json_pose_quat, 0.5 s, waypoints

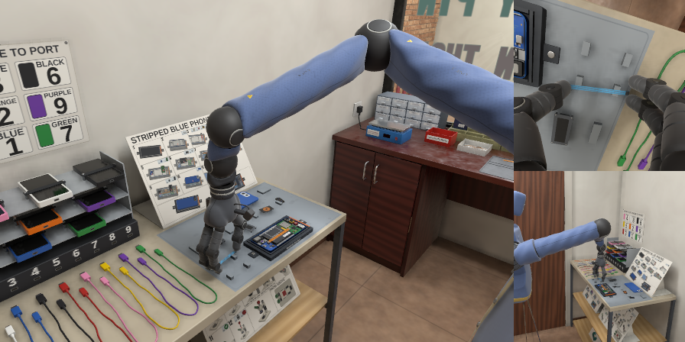R 729 124 34, -1 1 -100, -30 95 1, 79, tips 0 -51 177, 15 50 178, -15 50 178. Base. Camera 84 557 636, 69 -58 -42, -65 -76 -1
{"arm": {"position": [0.729, 0.124, 0.034], "rotation": [0.003, 0.153, -0.988, -0.006], "gripper": 0.079, "thumb": [0.000, -0.051, 0.177], "index": [0.015, 0.050, 0.178], "middle": [-0.015, 0.050, 0.178]}, "base": [0.000, 0.000, 0.000]}

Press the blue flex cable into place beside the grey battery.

{"arm": {"position": [0.728, 0.124, 0.030], "thumb": [0.000, -0.052, 0.177]}}
